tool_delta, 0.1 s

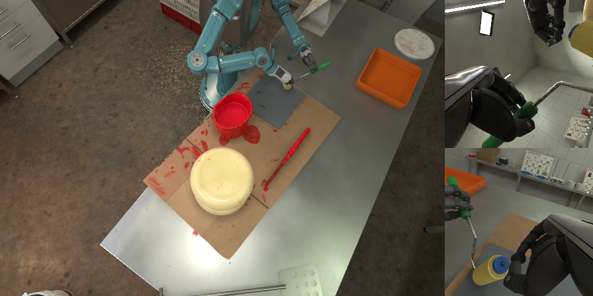R 356 1023 769, 34 89 31, 74 -6 -67, 5, tips 18 32 106, 18 60 108, 6 45 63. L 510 1024 836, 43 26 -86, 32 85 42, 16, tips 16 -29 124, 22 -60 125, 4 -60 125. Base. Camera 1160, 3 93 36, 100 -4 0

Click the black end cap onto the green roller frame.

R504500511500501500495t500504498i501493497m500500500 L500500500500500500485t503480493i498515494m501508496 B500500500
